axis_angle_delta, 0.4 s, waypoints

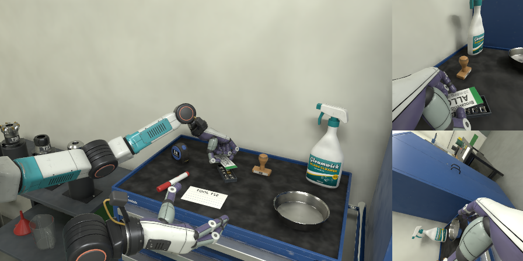R 523 -98 1162, 74 67 9, 65 -67 -38, 93, tips 15 -10 122, 21 103 119, 4 105 123, -13 105 119, -28 101 98. L 761 309 999, 6 -52 -85, -99 -12 0, 15, tips 16 -23 105, 17 -72 106, 7 -33 77, -8 -29 70, -18 -31 62. Camera 338 -606 1560, 30 87 -40, 95 -32 2

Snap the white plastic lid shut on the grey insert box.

right position: 0.1 0.0 -0.1
left position: -0.1 -1.7 -1.5; rotation: -0.14 -0.03 -0.99 9.5; gripper: 0.0; thumb: 0.0 -0.3 -0.1; index: 0.0 0.4 -0.1; middle: 0.0 0.0 0.0; ring: 0.0 0.0 -0.1; little: 0.1 0.0 0.1
